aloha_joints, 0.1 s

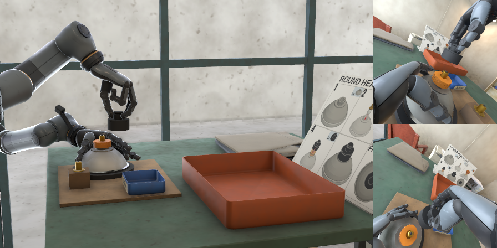R joints 57 54 -45 120 46 -98 73, 584 -127 174, -1 -1 -100, 99 -16 -1, 18, tips 16 29 123, 25 64 125, 6 63 124, -13 42 56. L joints 12 19 -44 110 8 -31 85, 538 -104 51, 10 -91 -40, -99 -7 -9, 96, tips 21 15 121, 31 -120 117, 6 -110 123, -22 -144 97. Torso joints 557. Base. Camera 590 -1480 388, 13 98 -18, 99 -13 -1
[0.215, 0.327, -0.770, 1.926, 0.144, -0.540, 1.489, 1.00, 0.021, 0.015, 0.121, 0.031, -0.120, 0.117, 0.006, -0.110, 0.123, -0.022, -0.144, 0.097, 0.993, 0.936, -0.788, 2.088, 0.809, -1.702, 1.266, 0.19, 0.016, 0.029, 0.123, 0.025, 0.064, 0.125, 0.006, 0.063, 0.124, -0.013, 0.042, 0.056, 0.557, 0.000, 0.000, 0.000]

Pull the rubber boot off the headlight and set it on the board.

[0.212, 0.324, -0.771, 1.917, 0.146, -0.548, 1.491, 1.00, 0.017, 0.006, 0.124, 0.031, -0.120, 0.117, 0.006, -0.096, 0.125, -0.022, -0.144, 0.097, 1.005, 0.917, -0.802, 1.916, 0.781, -1.598, 1.186, 0.03, 0.021, 0.056, 0.113, 0.024, 0.048, 0.119, 0.006, 0.051, 0.119, -0.014, 0.043, 0.056, 0.557, 0.000, 0.000, 0.000]
